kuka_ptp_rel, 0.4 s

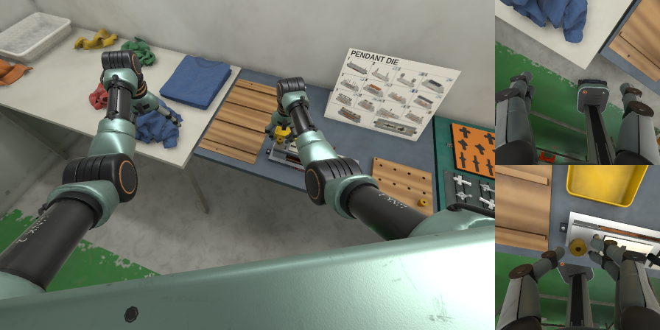R joints 39 -3 52 -3 -91 106, 616 -207 124, 0 0 -100, -24 -97 0, 38, tips 0 -28 145, 12 27 146, -12 27 147. L joints 51 0 49 0 -99 90, 658 238 218, 0 0 -100, 0 -100 0, 126, tips 0 75 145, 12 -74 147, -12 -74 147. Torso joints 863. Base. Camera 122 -9 807, 49 -7 -87, -14 -99 0

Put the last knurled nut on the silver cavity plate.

R: PTP_REL {A1 -8.21, A2 7.19, A3 18.64, A4 6.48, A5 -10.27, A6 -11.94}
R: GRIP(37.4)
L: PTP_REL {A1 0.03, A2 -0.06, A3 -0.04, A4 -0.06, A5 0.00, A6 0.03}
